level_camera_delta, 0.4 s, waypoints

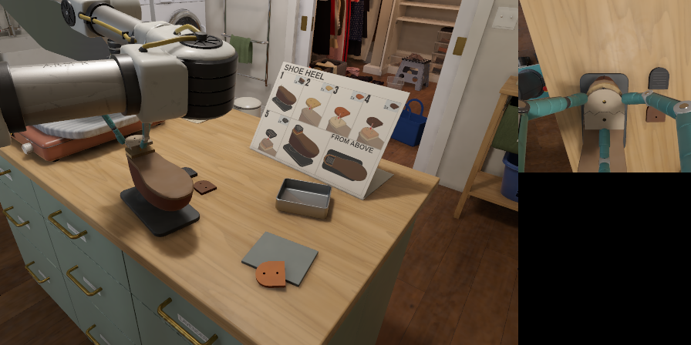R -283 386 795, 0 100 0, 98 0 18, 51, tips 0 -32 199, 27 16 199, -28 16 199. Base. Camera 543, 2 51 86, 100 -4 0

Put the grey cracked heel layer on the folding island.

R499484501500500500485t500516497i481488495m520489494 B500500500
